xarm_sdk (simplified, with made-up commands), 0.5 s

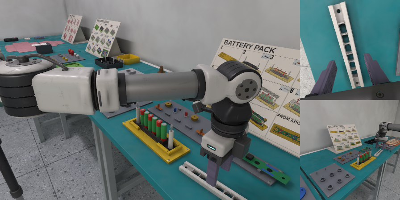R 767 -422 50, 1 1 -100, 92 40 1, 52. Base. Camera 506 -689 409, 30 84 -45, 94 -34 -1
arm.set_servo_cartesian([767.2, -421.7, 50.1, 179.3, -0.1, 113.5])
arm.set_gripper_position(402)
base.move(0.0, 0.0, 0.0)

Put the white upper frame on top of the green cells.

arm.set_servo_cartesian([766.3, -421.4, 13.0, 179.5, 0.2, 113.5])
